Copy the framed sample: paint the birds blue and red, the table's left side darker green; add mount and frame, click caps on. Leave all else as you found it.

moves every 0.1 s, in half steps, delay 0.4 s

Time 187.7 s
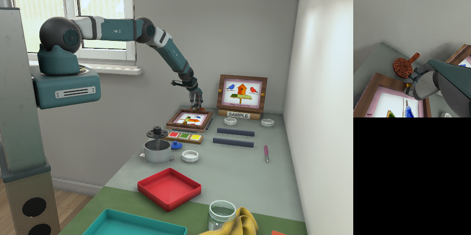C520 R526616615500600500562499579009t515535624i525559625m506558624e467512534

Rm500504500
Rm500502500
Rm500501500
hold
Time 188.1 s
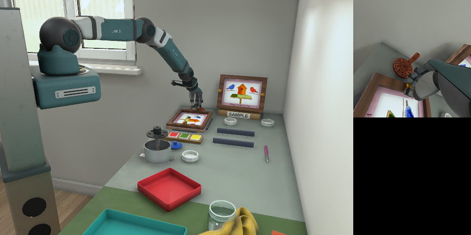C520 R526616615500600500562499579013t515532624i525561626m506560625e467512534

hold
Rm501501501
R500494500i499500500
R500490500i499499500m501500500
R500484500m500499500
R501482498t501505500i500494500m500494500
R501484498
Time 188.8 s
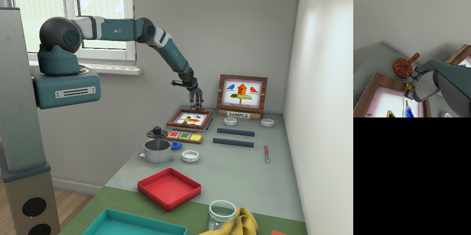C520 R526616615500600500562499579020t515530624i524565626m506564625e467512534

R500490500t500505500i500494500m500494500
R500496500t500505500i500494500m500494500
Rt500504500i500494500m500494500
Rt500505500i500494500m500494500
